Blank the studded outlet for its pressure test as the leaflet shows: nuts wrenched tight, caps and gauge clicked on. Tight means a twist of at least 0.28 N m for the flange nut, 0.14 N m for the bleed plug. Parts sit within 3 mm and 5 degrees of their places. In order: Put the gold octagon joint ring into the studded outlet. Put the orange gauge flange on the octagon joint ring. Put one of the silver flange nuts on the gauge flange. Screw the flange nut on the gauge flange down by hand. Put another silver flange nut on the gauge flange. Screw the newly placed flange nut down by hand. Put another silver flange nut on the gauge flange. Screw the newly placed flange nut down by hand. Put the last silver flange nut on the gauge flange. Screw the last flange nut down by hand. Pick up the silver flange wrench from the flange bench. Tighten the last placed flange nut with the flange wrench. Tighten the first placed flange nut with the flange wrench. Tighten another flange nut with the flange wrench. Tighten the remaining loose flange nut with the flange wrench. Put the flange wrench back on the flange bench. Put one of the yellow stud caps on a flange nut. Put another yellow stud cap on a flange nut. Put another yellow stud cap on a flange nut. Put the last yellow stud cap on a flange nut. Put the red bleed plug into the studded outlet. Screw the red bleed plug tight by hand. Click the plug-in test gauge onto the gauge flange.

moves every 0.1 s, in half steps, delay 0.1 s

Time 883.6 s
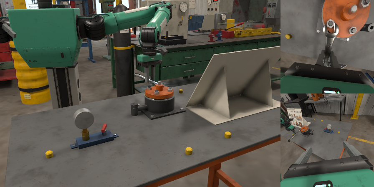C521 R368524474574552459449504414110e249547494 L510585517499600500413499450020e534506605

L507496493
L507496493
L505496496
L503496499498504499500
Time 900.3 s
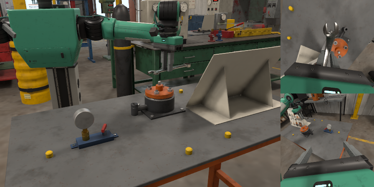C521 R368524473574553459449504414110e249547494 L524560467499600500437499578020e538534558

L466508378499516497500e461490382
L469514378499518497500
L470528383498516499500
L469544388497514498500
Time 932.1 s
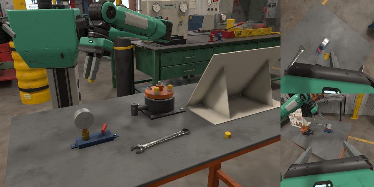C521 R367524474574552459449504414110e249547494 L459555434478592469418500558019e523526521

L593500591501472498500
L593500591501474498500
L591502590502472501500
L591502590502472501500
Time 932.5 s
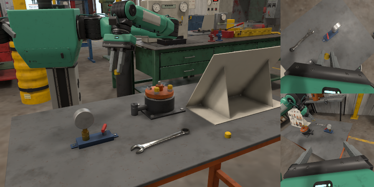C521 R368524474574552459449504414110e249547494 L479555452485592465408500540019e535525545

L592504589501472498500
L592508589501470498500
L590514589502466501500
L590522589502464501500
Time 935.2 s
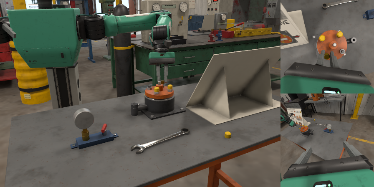C521 R368524474574552459449504414110e249547494 L523580495500593463400499497019e534518608

L496514502
hold
L499512502500500500500
L499508502
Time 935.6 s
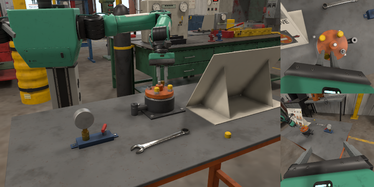C521 R367524474574552459449504414110e249547494 L523581495501593462400500496019e534518608

L499502502
L499498502
L497494501
L497492501
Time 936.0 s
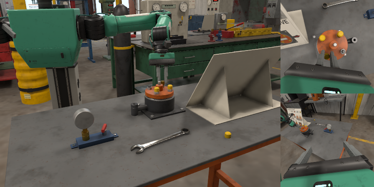C521 R368525473574552459449504414110e249547494 L523581495501593463400500497019e534518608

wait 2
L499494502
L499496502500500500511
L499498502
hold
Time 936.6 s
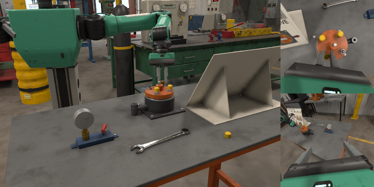C521 R368524474574552459449504414110e249547494 L523581495501593463400500497023e534518608

hold
L498494503
L496476509
L496458514e496506517
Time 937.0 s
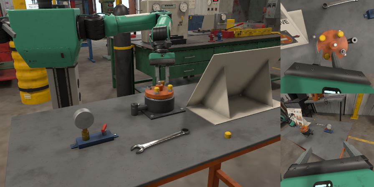C521 R368524474574552459449504414110e249547494 L524581495501593463400500496030e534518608

L496452514
L498460511
L498478506
L498492503
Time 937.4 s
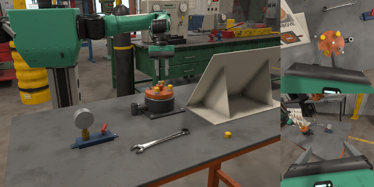C521 R368524474574552459449504414110e249547494 L523572498501593463400500496030e533519611

hold
hold
L502492479497494501500
L507486454496486499500
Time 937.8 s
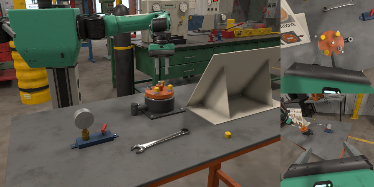C521 R368524474574552459449504414110e249547494 L523571498501593463400500496030e533518611

L515482424492476497500
L520480402489468498512
L526478390488460497500
L533478387486454496500
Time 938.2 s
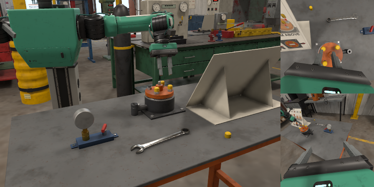C521 R368524474574552458449504414110e249547494 L526568483508591459402500480039e537520597

L540478387484444492500
L548484390481434489500
L559498398481428485500
L571516408482430483500e488520378
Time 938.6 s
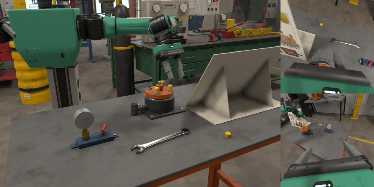C521 R368524474574552459449504414110e249547494 L535565458530585457417500444042e540525573

L575536420487438484500
L578548430488448485500
L578560437492456487500
L576564440495464487500
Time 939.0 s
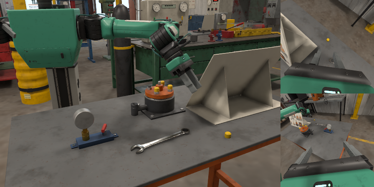C521 R368525473574552458449504414110e249547494 L549570441553578467447500415042e536530549

L569562448498470489500
L561558456497476491500
L546544468497482493500
L529528481499488494500
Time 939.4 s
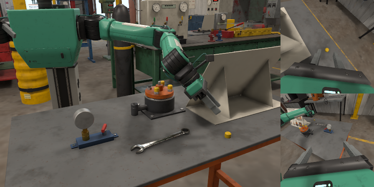C521 R368525473574553459449504414110e249547494 L566586427567572481472500404042e528536531

L514512493
hold
hold
hold
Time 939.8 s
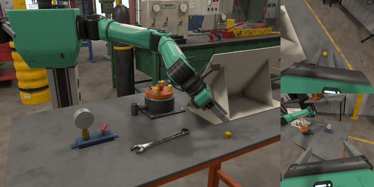C521 R368524474574552459449504414110e249547494 L570590424569571484478500403042e525538526

hold
hold
L501496503
hold
hold
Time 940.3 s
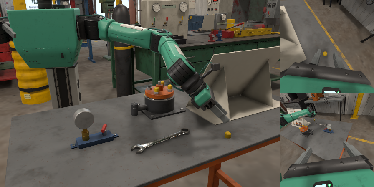C521 R368524474574552459449504414110e249547494 L570590424569570484477500403042e525538526

L499498502
hold
hold
L502514504
L508532503
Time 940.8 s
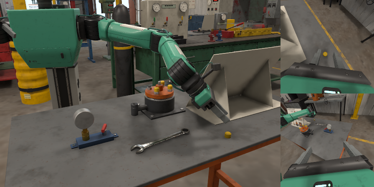C521 R368524474574552459449504414110e249547494 L570590424569570484477500403042e525538526

L512544503499498502500
L513544502
L511536502
L509526501
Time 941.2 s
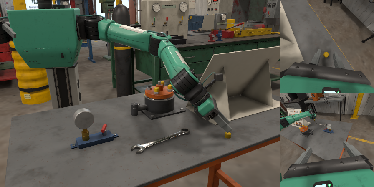C521 R368524474574552459449504414110e249547494 L573600424569571484478500402042e523542524

L509520501
L507516500
L502510501
hold
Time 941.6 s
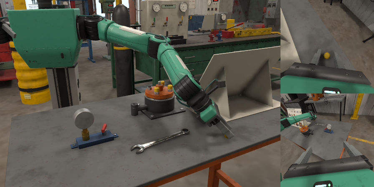C521 R368524474574552459449504414110e249547494 L575605424569571484478500402042e522544523

hold
hold
L499496502500500500460
L499496502500500500460
L499496502500500500469
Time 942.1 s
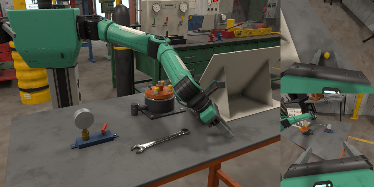C521 R368524474574552459449504414110e249547494 L575605424569571484478500402031e522544523

L498496503
L498492503
L496476502
L493456503
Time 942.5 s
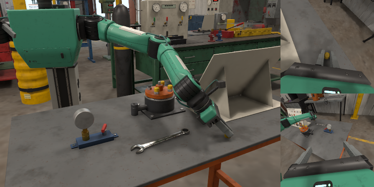C521 R368524474574552459449504414110e249547494 L575605424569571484478500402019e522544523

L485436504500504500500
L477420506500508500500e518466519
L466404508500510500500e521458526
L456390509500512500500
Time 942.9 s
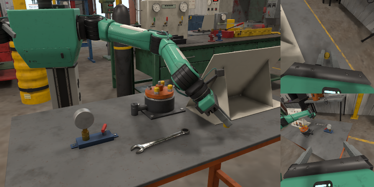C521 R368524474574552459449504414110e249547494 L573593425568571482475500403019e525539527

L449386514500512500500
L445388521500514500500
L435400536501518498500
L427414552500524500500
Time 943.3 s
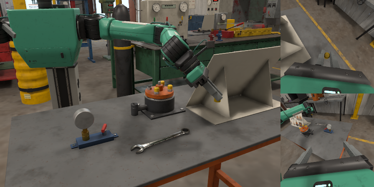C521 R368525474574552459449504414110e249547494 L563570427566571476466500406019e530531535

L420436562500550500500
L415454568502576501500
L410472580502584501500
L409484586500584500500
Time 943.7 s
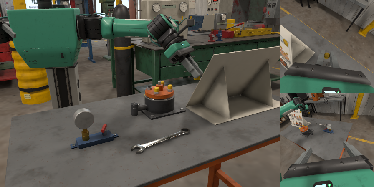C521 R368525473574552459449504414110e249547494 L546556440554571455435501424019e538526556

L406496589500582500500
L408506595502582501500
L413516598502584501500e487486631
L421524599499584502500
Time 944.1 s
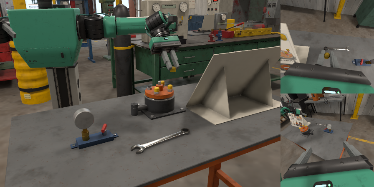C521 R368524474574552459449504414110e249547494 L530555456525571434406501466019e539522586

L433536600499568502500
L445550603499548502500
L459560593500534500500e470490581
L473564583502526501500e473498566
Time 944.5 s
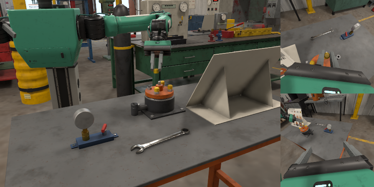C521 R368524474574552459449504414110e249547494 L513563480485571431402501522019e533519611

L485554562502518501500e479502549
L494540542500510500500
L498520521
L497506508500502500500
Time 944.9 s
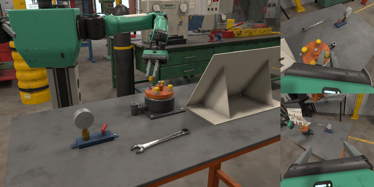C521 R368524474574552459449504414110e249547494 L510574494475571434406500535019e529519622

hold
L499498502
L500496500
L492500487
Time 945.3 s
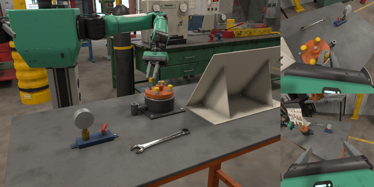C521 R368524474574552459449504414110e249547494 L510575494475571434407500536019e528519622

L486504474
L486510474
L493514486
L496512495
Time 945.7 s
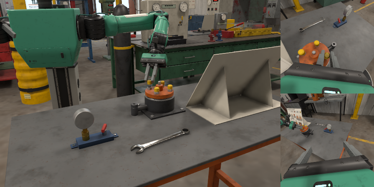C521 R368525473574552459449504414110e249547494 L508577489475571434407500536019e531519617

L497510501
L499510502
L499510502
L499510502
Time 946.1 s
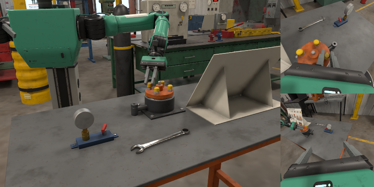C521 R368524474574552459449504414110e249547494 L508580489475571434407500536019e531519616

L499514502
L499514502
hold
L499510502
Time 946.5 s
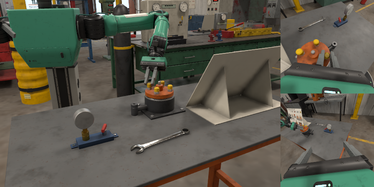C521 R367524474574552459449504414110e249547494 L508580489475570433407500536019e531519616

L499506502
L499500502
L499496502
L499494502
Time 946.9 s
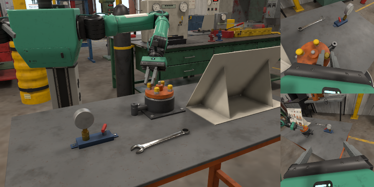C521 R368525473574552459449504414110e249547494 L508580489475570434407500536019e531519616

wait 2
L499496502
L499498502498500499511
hold
L499500502
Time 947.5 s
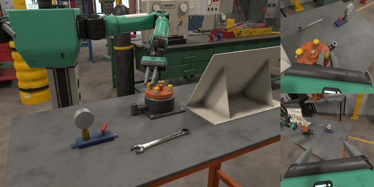C521 R368524474574552459449504414110e249547494 L508580489475571434407500536021e531518616

hold
L498494503
L499472509
L499452509503504499500
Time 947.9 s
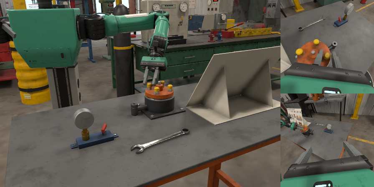C521 R368524474574552459449504414110e249547494 L508580489475571434407500536030e531518616

L481458482511518495500
L457480449518534491500
L437502419524548485500
L431516405528556480530
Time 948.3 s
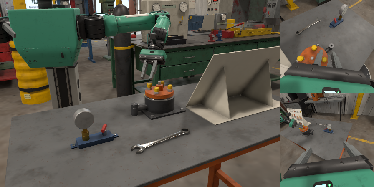C521 R367524474574552458449504414110e249547494 L504573485469576443412500547030e534519608

L428520403527558477500
L429518404525556473500e502528299
L429516404520556470500e480516304
L432514401517558468500
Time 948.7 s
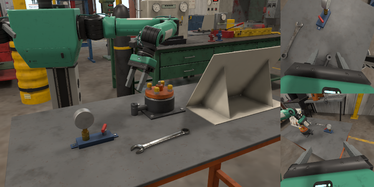C521 R368525473574553459449504414110e249547494 L489577465465590474439499579060e539526567

L434516400513558466500
L437518400511558466500
L441516405505554467500
L447512414502548468500
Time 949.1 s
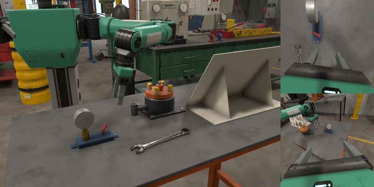C521 R368525473574553459449504414110e249547494 L476581443481598497479499598060e528527529

L461508433500538476500
L475506454498526484500
L490502479498512492500
L498500496498504496500
